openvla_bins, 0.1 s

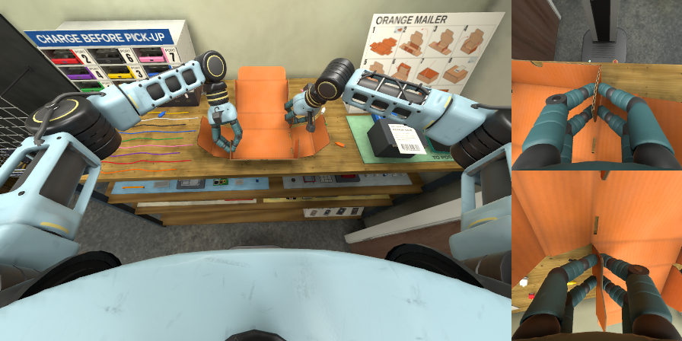R 132 -192 613, -23 8 97, -97 1 -23, 0, tips 18 -5 130, 19 8 131, -19 7 130, -19 -6 131. L -79 -79 555, 18 83 52, -98 16 7, 0, tips 19 7 130, 19 -6 130, -19 -6 131, -19 6 130. Base. Camera 1352, 0 -48 -88

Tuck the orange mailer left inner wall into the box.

129 130 127 138 129 128 1 128 128 128 128 128 128 128 128 128 128 128 128 129 130 125 149 127 128 0 128 130 130 128 126 131 128 125 131 128 130 131 128 128 128
